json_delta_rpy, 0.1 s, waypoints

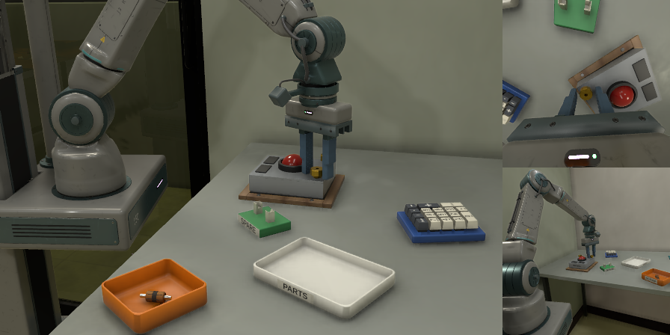R 535 -151 59, 1 0 -100, -76 65 -1, 35. Camera 511 -1092 396, -9 94 -33, 100 9 -3

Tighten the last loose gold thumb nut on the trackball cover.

{"arm": {"position": {"x": -0.6, "y": -0.5, "z": 0.2}, "rotation": {"roll": -0.5, "pitch": 0.1, "yaw": 26.0}}}
